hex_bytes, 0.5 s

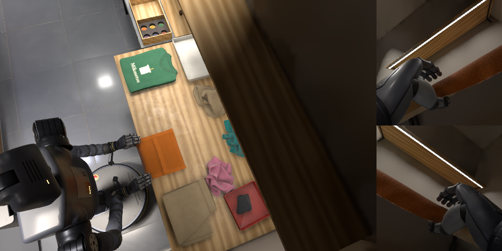R -143 1386 130, 85 26 45, 23 -97 12, 55, tips 15 12 124, 21 82 125, 4 82 125, -12 81 122, -27 83 109. L -217 1383 337, 95 25 20, -24 97 -5, 53, tips 15 -13 124, 21 -81 125, 4 -81 126, -13 -82 122, -28 -83 109. Base. Camera 2136, 7 95 32, 100 -7 0

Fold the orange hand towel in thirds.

80281E7CF8008008007AA8018027FF8007DF7FB8007F07FA80080A7F98018067FA8017E47D780080080087A8037CA8008008247FF8008228008008427FA7FF83C804800800800
